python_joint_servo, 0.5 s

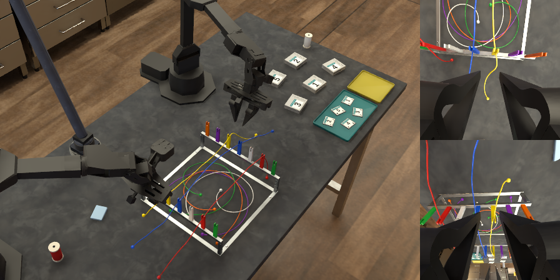R joints 46 13 86 13 65 -44, 360 -96 168, 4 35 -94, -100 7 -2, 27. L joints 22 2 100 15 73 104, 395 281 162, -1 -25 -97, -100 7 0, 27. Camera 893 -696 1231, -36 58 -73, 84 55 3
right.servo_j([0.807, 0.224, 1.509, 0.231, 1.129, -0.766])
right.gripper.move(0.027)
left.servo_j([0.384, 0.043, 1.749, 0.255, 1.274, 1.819])
left.gripper.move(0.027)

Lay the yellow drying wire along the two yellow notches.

right.servo_j([0.804, 0.210, 1.458, 0.221, 1.201, -0.750])
left.servo_j([0.378, 0.030, 1.711, 0.252, 1.328, 1.827])
